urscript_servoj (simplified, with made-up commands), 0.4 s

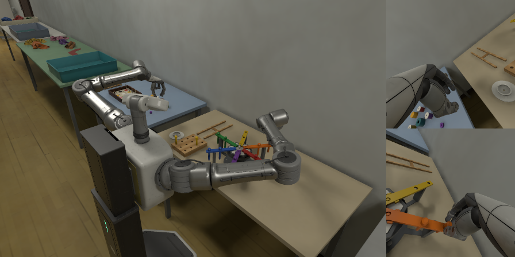R joints 83 64 -71 101 83 -56 20, 726 -195 139, 3 -3 -100, 78 63 0, 11, tips 16 37 135, 25 64 135, 6 64 136, -11 43 68. L joints 103 121 -86 125 98 -64 25, 472 522 247, 0 0 -100, -100 4 0, 28, tips 15 -28 134, 26 -73 136, 7 -73 135, -11 -43 71. Torso joints 563. Base. Camera -362 -841 952, 54 66 -52, 77 -64 -1
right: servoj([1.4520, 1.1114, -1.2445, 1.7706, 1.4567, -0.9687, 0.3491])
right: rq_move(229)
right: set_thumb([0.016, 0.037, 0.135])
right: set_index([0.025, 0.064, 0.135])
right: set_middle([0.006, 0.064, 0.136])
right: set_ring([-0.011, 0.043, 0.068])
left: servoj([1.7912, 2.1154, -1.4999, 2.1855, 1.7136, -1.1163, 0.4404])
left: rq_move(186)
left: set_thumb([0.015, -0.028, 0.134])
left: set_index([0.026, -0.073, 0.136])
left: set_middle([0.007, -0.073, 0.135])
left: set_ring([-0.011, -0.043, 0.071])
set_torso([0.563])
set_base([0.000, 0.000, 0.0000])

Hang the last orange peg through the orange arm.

right: servoj([1.4337, 1.1079, -1.2486, 1.7743, 1.4360, -0.9536, 0.3547])
right: rq_move(255)
right: set_thumb([0.017, 0.041, 0.134])
right: set_index([0.025, 0.063, 0.135])
right: set_middle([0.006, 0.062, 0.135])
left: rq_move(185)
left: set_thumb([0.015, -0.029, 0.134])
left: set_middle([0.007, -0.072, 0.135])
set_base([0.000, 0.000, -0.0005])
